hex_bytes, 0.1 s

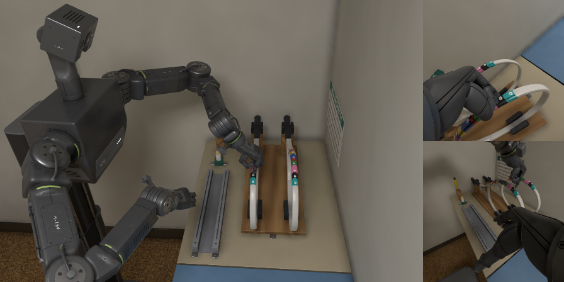R -178 809 876, -34 80 50, 87 6 49, 81, tips 13 -10 103, 18 89 104, 3 90 105, -11 90 102, -24 88 86. L 78 810 1004, 0 100 0, -99 0 14, 0, tips 17 -37 68, 14 -42 105, 5 -37 62, -9 -34 56, -18 -33 50. Base. Camera 1097, -4 56 83, 100 8 0

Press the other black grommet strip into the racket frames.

800800800800800800000800800800800800800800800800800800800800800800800801827800800800FFF800800800800800800800800800800800800800800800800800800
